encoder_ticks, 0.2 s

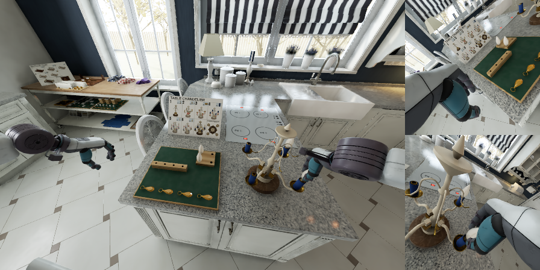R joints 113 73 -116 135 44 -78 94, 535 -327 228, 2 -1 -100, 91 -41 2, 24, tips 21 36 153, 30 79 154, 6 80 154. L joints 104 109 -106 122 84 -44 -2, 427 559 199, 0 1 -100, -97 26 0, 40, tips 22 -28 153, 30 -89 155, 6 -88 155. Torso joints 556. Base. Head 13 40. Camera 127 19 697, 75 17 -64, 22 -98 0
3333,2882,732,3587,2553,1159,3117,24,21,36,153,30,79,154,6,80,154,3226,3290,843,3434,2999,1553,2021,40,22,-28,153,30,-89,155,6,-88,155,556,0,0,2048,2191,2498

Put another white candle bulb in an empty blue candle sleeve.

3312,2778,753,3552,2631,949,3415,9,24,60,145,29,63,149,7,73,151,3227,3290,844,3434,2999,1553,2021,40,22,-28,153,30,-89,155,6,-88,155,556,0,0,2048,2189,2498
